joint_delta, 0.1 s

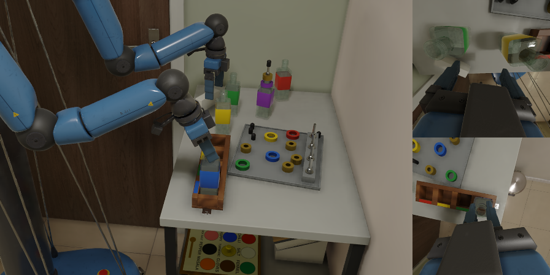R joints -31 15 98 1 -87 -3, 533 59 154, 35 24 -91, 56 -83 0, 24. L joints 38 11 100 0 -112 -38, 408 471 122, 0 0 -100, 0 -100 0, 94. Torso joints 808. Base. Camera 818 -838 807, -26 80 -54, 94 33 2

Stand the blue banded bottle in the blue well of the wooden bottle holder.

R500500501500499500518
